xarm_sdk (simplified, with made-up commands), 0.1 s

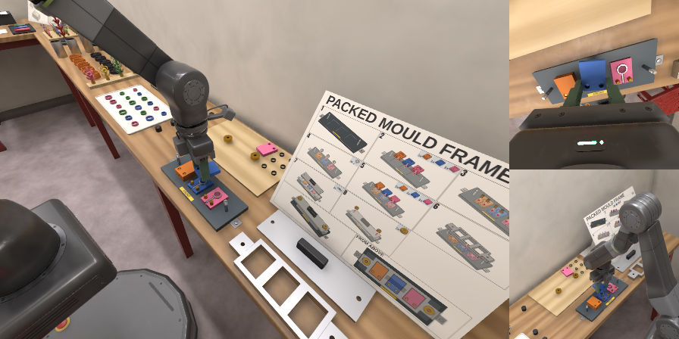R 441 -110 67, 1 0 -100, -31 -95 0, 43. Camera 193 -479 482, 57 44 -69, 63 -78 2
arm.set_servo_cartesian([440.6, -110.3, 67.2, -179.8, -0.3, -18.2])
arm.set_gripper_position(333)

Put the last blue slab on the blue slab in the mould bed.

arm.set_servo_cartesian([424.3, -106.8, 63.4, -180.2, 0.0, -11.4])
arm.set_gripper_position(323)
